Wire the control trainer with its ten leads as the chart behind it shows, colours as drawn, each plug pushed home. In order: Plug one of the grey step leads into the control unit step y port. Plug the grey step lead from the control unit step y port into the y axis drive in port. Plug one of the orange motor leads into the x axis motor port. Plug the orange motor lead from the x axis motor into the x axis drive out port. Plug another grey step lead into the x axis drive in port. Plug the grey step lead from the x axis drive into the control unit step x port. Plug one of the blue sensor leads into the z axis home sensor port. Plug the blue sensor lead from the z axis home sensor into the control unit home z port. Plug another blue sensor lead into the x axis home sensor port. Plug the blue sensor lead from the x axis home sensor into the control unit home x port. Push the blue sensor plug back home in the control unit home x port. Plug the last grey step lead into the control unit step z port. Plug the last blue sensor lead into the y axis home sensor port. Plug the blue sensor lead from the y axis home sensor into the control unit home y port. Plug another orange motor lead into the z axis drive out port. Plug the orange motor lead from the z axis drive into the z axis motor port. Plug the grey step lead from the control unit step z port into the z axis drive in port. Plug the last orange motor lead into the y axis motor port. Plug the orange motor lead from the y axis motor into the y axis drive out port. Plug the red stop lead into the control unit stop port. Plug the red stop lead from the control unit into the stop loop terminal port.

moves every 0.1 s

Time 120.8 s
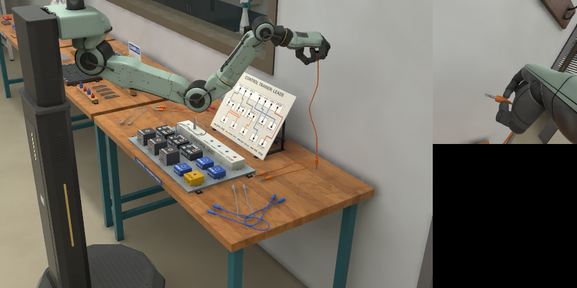C526 R596644721546585525589454494001t524541628i525568631m508554576r487552568e487676711

hold
hold
hold
hold
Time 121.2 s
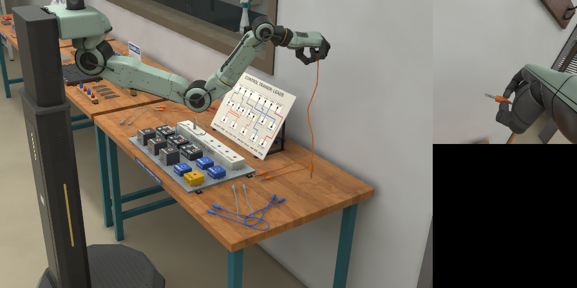C526 R596644721546585525589454494001t524541628i525568631m508554576r487552568e487676711

hold
hold
hold
hold
